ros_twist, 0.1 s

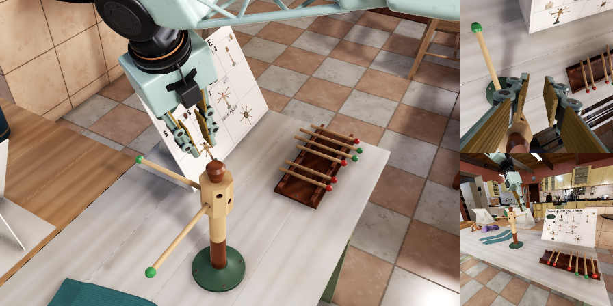R 1034 -122 303, -1 -32 -95, -42 -86 29, 26. Camera 653 400 856, 38 -63 -67, -86 -51 0

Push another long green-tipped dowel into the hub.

twist: {linear: {x: -0.080, y: -0.211, z: -0.074}, angular: {x: 0.12, y: -0.10, z: -1.38}}
gripper: {position: 0.023}
